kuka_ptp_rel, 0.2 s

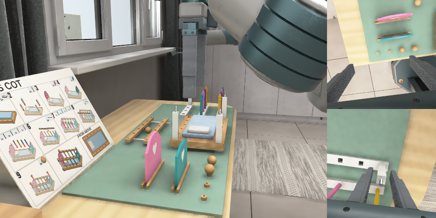R joints 92 66 -95 95 -89 88 -151, 587 -479 91, -1 0 -100, 1 -100 0, 40. L joints 88 64 -57 126 109 -115 66, 439 353 264, 0 0 -100, 0 -100 0, 128. Torso joints 579. Base. Camera 343 985 374, 25 -94 -24, -97 -25 0

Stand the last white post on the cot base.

R: PTP_REL {A1 -0.11, A2 -0.02, A3 0.00, A4 0.02, A5 -0.06, A6 -0.10, A7 0.05}
